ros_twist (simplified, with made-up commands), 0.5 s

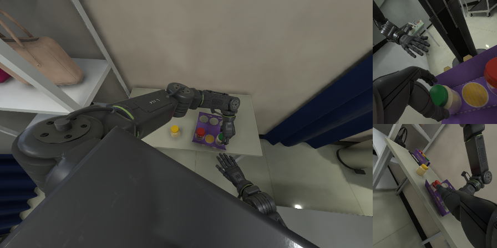R 285 -79 837, 15 19 -97, 60 76 24, 25, tips 46 87 62, 22 121 81, 3 129 86, -15 122 82, -33 103 71. L 459 4 831, 0 0 -100, 83 55 0, 60, tips 12 -3 105, 20 -75 106, 5 -76 106, -8 -35 54, -18 -33 48. Base. Head 30 61. Camera 110 32 1490, 42 25 -87, 50 -86 0

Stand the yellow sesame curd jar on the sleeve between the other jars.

right_twist: {linear: {x: 0.000, y: 0.000, z: 0.000}, angular: {x: 0.00, y: 0.00, z: 0.00}}
right_gripper: {position: 0.025}
right_thumb: {thumb_x: 0.000, thumb_y: 0.000, thumb_z: 0.000}
right_index: {index_x: 0.000, index_y: 0.000, index_z: 0.000}
right_middle: {middle_x: 0.000, middle_y: 0.000, middle_z: 0.000}
right_ring: {ring_x: 0.000, ring_y: 0.000, ring_z: 0.000}
right_little: {little_x: 0.000, little_y: 0.000, little_z: 0.000}
left_twist: {linear: {x: -0.039, y: 0.115, z: 0.092}, angular: {x: 0.00, y: 0.01, z: 0.12}}
left_gripper: {position: 0.060}
left_thumb: {thumb_x: 0.000, thumb_y: 0.000, thumb_z: 0.000}
left_index: {index_x: 0.000, index_y: 0.000, index_z: 0.000}
left_middle: {middle_x: 0.000, middle_y: 0.000, middle_z: 0.000}
left_ring: {ring_x: 0.000, ring_y: 0.002, ring_z: 0.001}
left_little: {little_x: 0.000, little_y: 0.000, little_z: 0.002}
cmd_vel: {linear: {x: 0.000, y: 0.000}, angular: {z: 0.000}}
head: {pan: 0.00, tilt: 0.00}
